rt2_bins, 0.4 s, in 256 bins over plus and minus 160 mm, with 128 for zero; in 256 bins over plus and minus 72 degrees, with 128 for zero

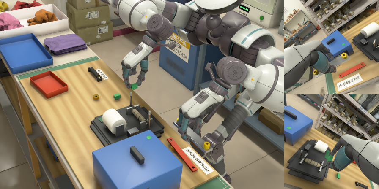R 671 92 1039, 5 0 -100, 100 -7 5, 13, tips 21 34 153, 23 80 154, 9 56 79. L 652 441 1034, 0 0 -100, -100 1 0, 25, tips 21 -35 156, 31 -81 157, 4 -81 157. Base. Camera 1303 1100 1815, -46 -68 -57, -84 54 3

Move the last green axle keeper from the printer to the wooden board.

0 126 67 94 128 128 128 254 128 128 128 128 128 128 128 128 128 128 128 128 128 128 128 232 128 128 128 128 128 128 128 128 128 128 128 128
